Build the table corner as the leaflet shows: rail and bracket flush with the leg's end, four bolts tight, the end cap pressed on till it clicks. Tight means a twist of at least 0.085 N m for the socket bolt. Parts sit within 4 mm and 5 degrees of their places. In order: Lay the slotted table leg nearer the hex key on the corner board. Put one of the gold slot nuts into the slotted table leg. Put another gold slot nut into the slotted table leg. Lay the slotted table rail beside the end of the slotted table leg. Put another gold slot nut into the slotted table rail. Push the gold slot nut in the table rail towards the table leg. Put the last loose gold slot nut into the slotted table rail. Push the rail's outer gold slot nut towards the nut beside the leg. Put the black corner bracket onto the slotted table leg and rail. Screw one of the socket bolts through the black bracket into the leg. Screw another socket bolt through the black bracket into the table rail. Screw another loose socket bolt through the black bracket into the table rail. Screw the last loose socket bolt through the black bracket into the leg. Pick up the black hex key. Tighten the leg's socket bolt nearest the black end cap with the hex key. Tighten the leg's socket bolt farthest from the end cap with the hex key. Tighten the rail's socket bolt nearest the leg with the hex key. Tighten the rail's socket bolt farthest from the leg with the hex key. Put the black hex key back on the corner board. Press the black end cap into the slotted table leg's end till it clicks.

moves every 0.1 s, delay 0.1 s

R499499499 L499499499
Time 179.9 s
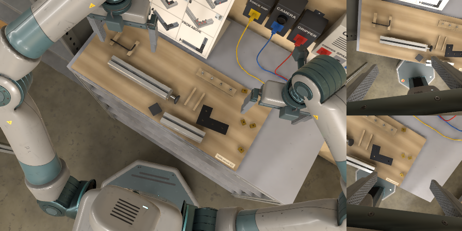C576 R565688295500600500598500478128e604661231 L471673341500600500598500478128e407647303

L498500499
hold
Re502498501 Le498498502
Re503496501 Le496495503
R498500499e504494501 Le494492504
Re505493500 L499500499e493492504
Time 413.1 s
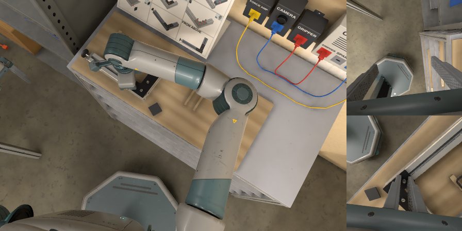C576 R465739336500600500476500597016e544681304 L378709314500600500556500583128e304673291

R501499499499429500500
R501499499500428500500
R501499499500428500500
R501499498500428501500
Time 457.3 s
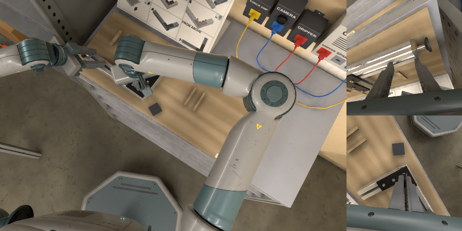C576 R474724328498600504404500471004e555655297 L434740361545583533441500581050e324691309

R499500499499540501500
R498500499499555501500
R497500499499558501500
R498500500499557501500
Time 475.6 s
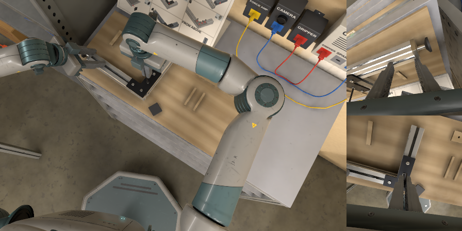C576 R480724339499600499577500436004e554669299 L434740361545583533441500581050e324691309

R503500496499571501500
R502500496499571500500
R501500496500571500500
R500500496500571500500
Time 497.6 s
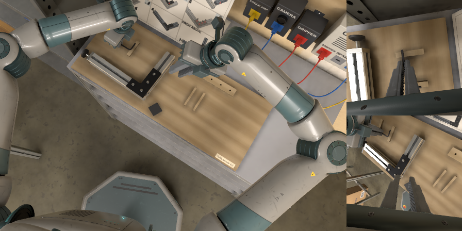C576 R502708335452587513585550482022e592672267 L449749380478596514554501584004e390674330

hold
hold
hold
L499499499500500500515
hold
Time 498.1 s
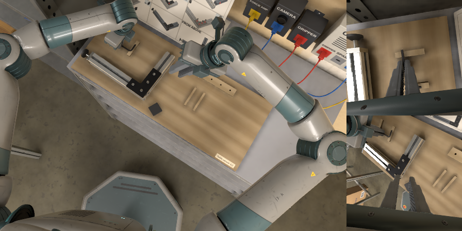C576 R502708335452587513585550482022e592672267 L449750380478596514554500584004e389675330

hold
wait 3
L499498499
L499493499
L499487499
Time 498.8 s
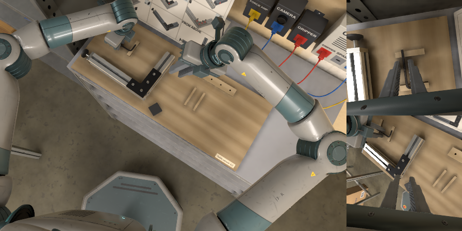C576 R502708335452587513585550482022e592672267 L449749380478596514554501584019e390674330

L499478499
L498470497
L494461488
L490456477
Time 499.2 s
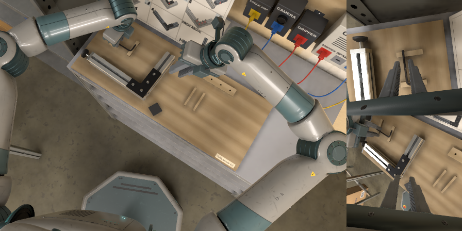C576 R502708335452587513585550482022e592672267 L449740379478596514554500584019e388669330

L484461460e470475496
L478469446e463478495
L474478435
L472483430
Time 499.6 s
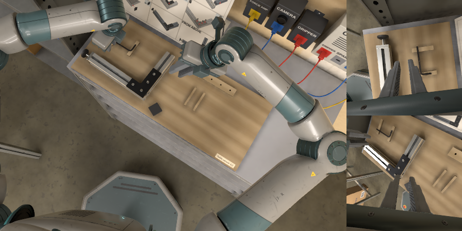C576 R502708335452587513585550482022e592672267 L443729364478596515554499584019e376661329

L472485429499500500500e462484491
R499499499500502499500 L471486428e466474488
R497501497501507498500 L471485428e469472487
R496503495502513496500 L469486429e471478487
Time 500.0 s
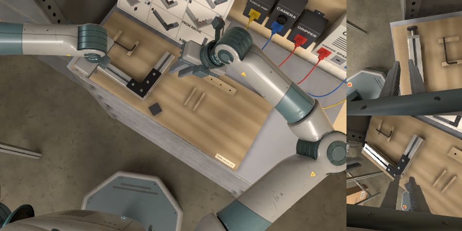C576 R502708335453587514585549480022e592672267 L433724340478596516555499584019e363653325

R493506492504524493500 L465487436e468486487
R492509490504533491500 L460489446e464491486
R490511488504539489500 L455491457e459495484
R489512487503542488500 L451493469e455499481
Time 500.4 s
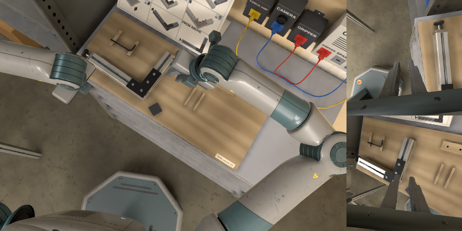C576 R500711332469590531578543454022e592667267 L421720321478596516555499584019e351648320

R488512487502544487500 L449495480e451503478
R489512487500545486530 L448497488e448505475
R488513486498549485500 L448498496
R488514484496553484500 L449499502
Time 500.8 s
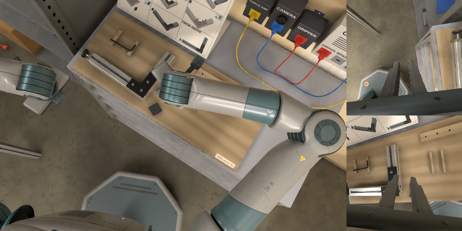C576 R496716327503592538550532420052e577658282 L403719316478597515555499584019e333649312

R486517482493558483500e410465553 L456499505
R485519480489564483500e403447540 L465499505
R486519479486568484500e406444527 L478499503
R487518478484571486500e423471521
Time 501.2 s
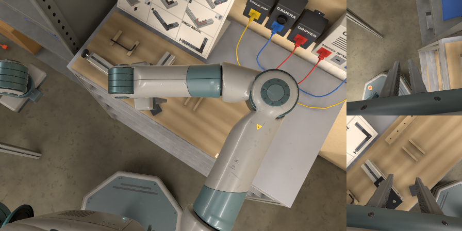C576 R491723321541591510488517402052e545643298 L390719318479597514555500584019e321653304

R487521479483568491500e450506519
R487527481483562495500
R490534485486549498500
R493539489490534500500
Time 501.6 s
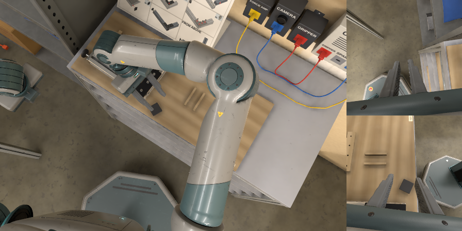C576 R487731315538584461424503435052e533648304 L390719319478597514555500584019e320653304

R496537493494519500500
R498530496
R499520498499503500500
hold
